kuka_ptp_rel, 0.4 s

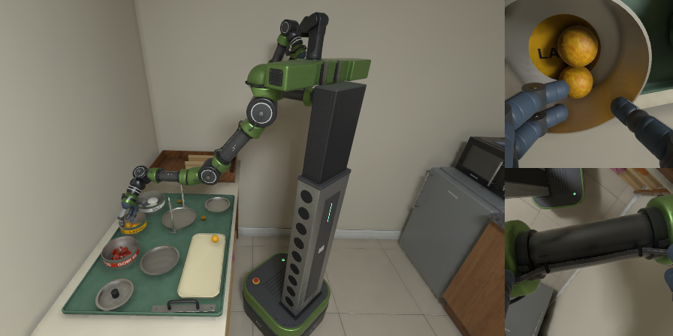R joints -5 80 126 -4 115 2, 276 -196 1513, 0 0 -100, 100 0 0, 126, tips 0 -75 146, 12 74 147, -12 74 147. L joints 42 31 57 -53 -75 -80, 473 727 889, 7 32 -94, -62 76 21, 36, tips 0 28 146, 12 -25 147, -12 -25 147. Torso joints 699. Base. Camera -605 895 1697, 65 -59 -48, -66 -75 3

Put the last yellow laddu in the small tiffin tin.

R: PTP_REL {A1 -0.06, A2 0.02, A3 0.00, A4 -0.04, A5 -0.01, A6 0.04}
L: PTP_REL {A1 4.71, A2 -7.54, A3 17.57, A4 4.43, A5 -7.41, A6 -12.40}
L: GRIP(36.9)
